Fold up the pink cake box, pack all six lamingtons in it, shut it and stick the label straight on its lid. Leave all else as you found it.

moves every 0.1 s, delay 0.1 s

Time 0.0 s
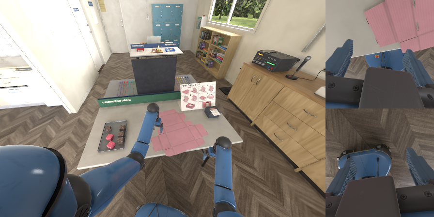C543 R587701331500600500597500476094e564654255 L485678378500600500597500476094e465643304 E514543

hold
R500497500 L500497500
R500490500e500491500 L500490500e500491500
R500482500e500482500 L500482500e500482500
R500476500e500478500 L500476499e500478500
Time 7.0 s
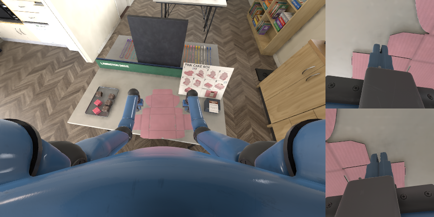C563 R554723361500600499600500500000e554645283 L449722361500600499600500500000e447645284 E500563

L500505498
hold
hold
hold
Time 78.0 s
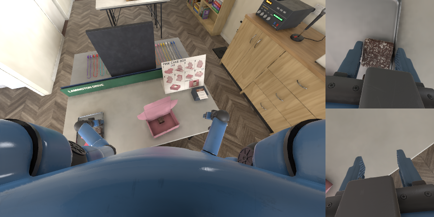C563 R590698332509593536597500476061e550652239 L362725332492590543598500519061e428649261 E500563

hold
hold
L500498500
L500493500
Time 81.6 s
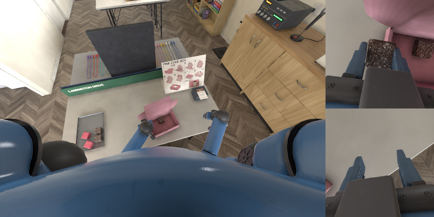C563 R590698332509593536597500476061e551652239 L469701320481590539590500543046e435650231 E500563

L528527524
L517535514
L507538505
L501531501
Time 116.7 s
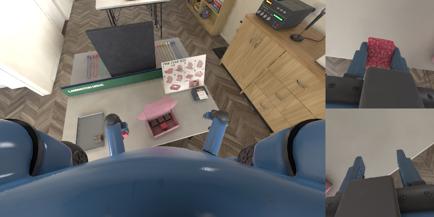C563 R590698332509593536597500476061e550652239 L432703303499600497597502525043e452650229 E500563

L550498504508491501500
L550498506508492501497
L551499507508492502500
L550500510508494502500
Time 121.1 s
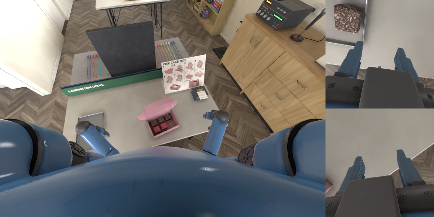C563 R590698332509593536597500476061e551652239 L387708295500600501596499527061e450652245 E500563

L463503485513503505500
L468502488511503504500
L480502493506502502500
hold
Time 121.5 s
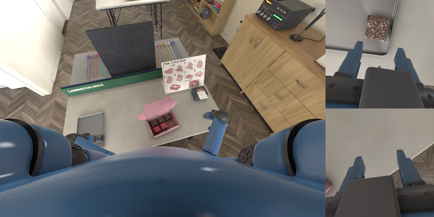C563 R590698332509593536597500476061e550652239 L374710290496598519598500522061e449652246 E500563

L500500500500500501500
hold
L500501502
L498511510500499500500
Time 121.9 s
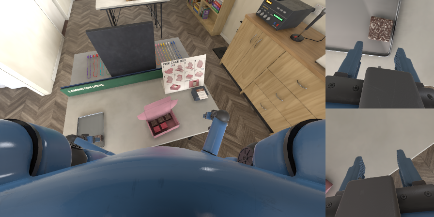C563 R590698332509593536597500476061e550652239 L372710290495598520598501522061e449652246 E500563

L496522518
L495529517500499500500
L496529513
L499524508
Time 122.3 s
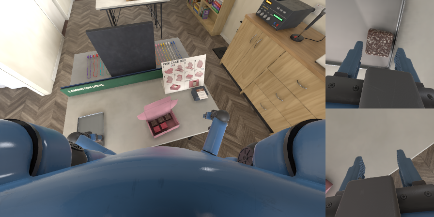C563 R590698332509593536597500476061e550652239 L371718295495598520597500523061e445652248 E500563

L500517504
L500509501
hold
hold
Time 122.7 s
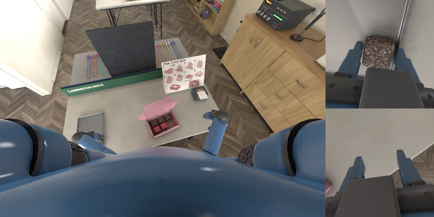C563 R590698332509593536597500476061e550652239 L370726298495598520597501523061e442652250 E500563

L500501500500500500485
hold
hold
hold
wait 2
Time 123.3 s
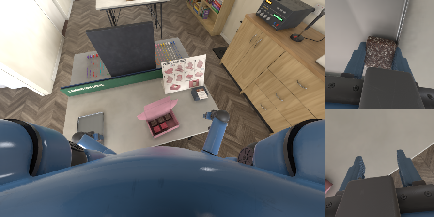C563 R590698332509593536597500476061e550652239 L370726298495598520597500523048e442652250 E500563

L499500500500500500497
hold
L499499500
L500494500
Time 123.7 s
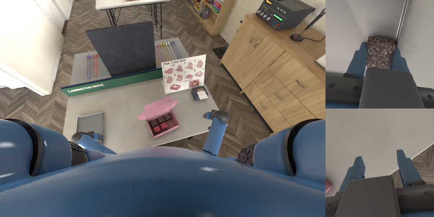C563 R590698332509593536597500476061e550652239 L370726298495598520597500523044e442652250 E500563

L500486500
L500474500
L501468499500500500503
L501479499
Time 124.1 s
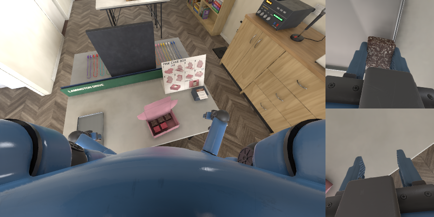C563 R590698332509593536597500476061e551652239 L370718298495598520597501523044e444652249 E500563

L500493500
hold
L499500501500500500497
hold
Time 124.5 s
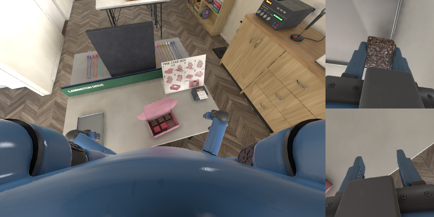C563 R590698332509593536597500476061e550652239 L370715298495598520597500523047e444652249 E500563

hold
L500499499500500500490
hold
L500500500500500500508
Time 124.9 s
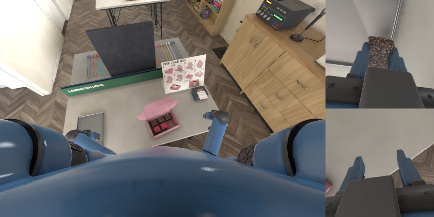C563 R590698332509593536597500476061e550652239 L370714298495598520597500523037e444652249 E500563

hold
hold
hold
hold
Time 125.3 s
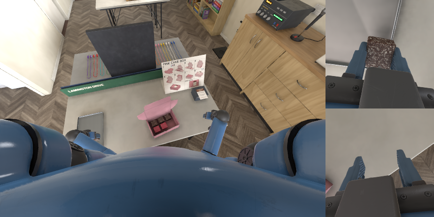C563 R590698332509593536597500476061e551652239 L370715298495598520597500523045e444652249 E500563

L512485503497499499500
L525473507495498498500
L537478510493498498500
L546490511491497498500
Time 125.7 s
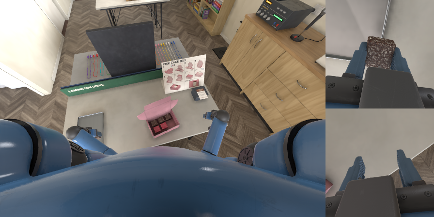C563 R590698332509593536597500476061e551652239 L378707300496599515597500525045e446652248 E500563

L550496511492497498500
L551497511493497497500
L550497510494496497500
L550497509496496498500
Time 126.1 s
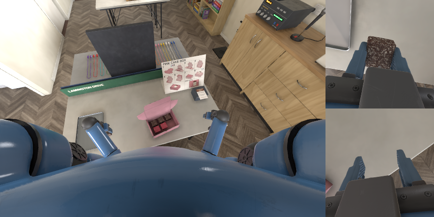C563 R590698332509593536597500476061e550652239 L399705305498600503595501530045e451652242 E500563

L551497507498497498500
L551496506499497499500
L552497505500497499500
L552497505501497499500
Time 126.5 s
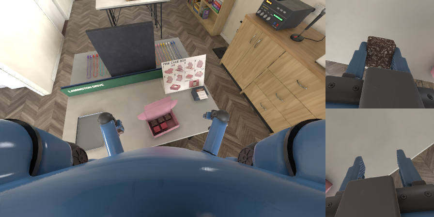C563 R590698332509593536597500476061e550652239 L422704308499600499594501535045e452651235 E500563

L551497504502497500500
L551497503503497500500
L551497503504497500500
L552498504505497501500
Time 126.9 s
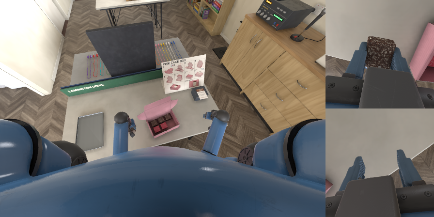C563 R590698332509593536597500476061e550652239 L444702309498600502592501539045e448650229 E500563

L552499506505497501500
L551499509505498501500
L550500513505499501500
L550501515504500501500
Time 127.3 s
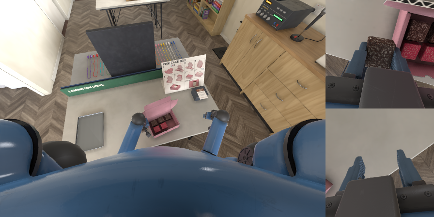C563 R590698332509593536597500476061e550652239 L464702311495599509591501542045e441651231 E500563

L550502516504500501500
L550502516504500501500
L550501516503501500500
L550501516503501500500
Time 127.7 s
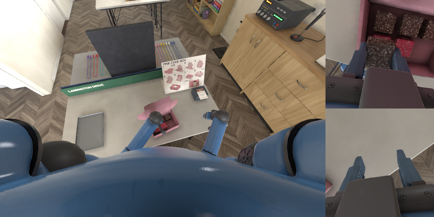C563 R590698332509593536597500476061e550652239 L489703319491598515590501543045e444652244 E500563

L549501517503500500500
L547503518502500500500
L542513518
L535524515
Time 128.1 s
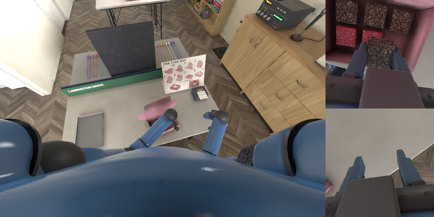C563 R590698332509593536597500476061e550652239 L510704326491598519591501543045e457651258 E500563

L522534510
L509539504
L502533501
L499522500
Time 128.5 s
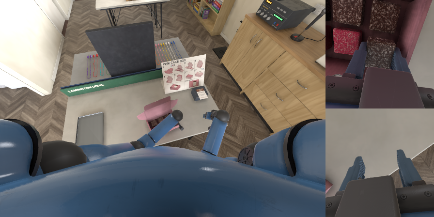C563 R590698332509593536597500476061e550652239 L518719330490598519591501542045e465648265 E500563

L499516499
L499512499500500500509
L500507500
hold
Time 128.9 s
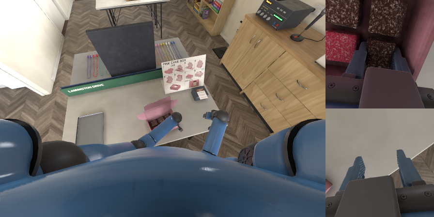C563 R590698332509593536597500476061e550652239 L518726330491598519591501542045e467648266 E500563

hold
hold
hold
L500478500
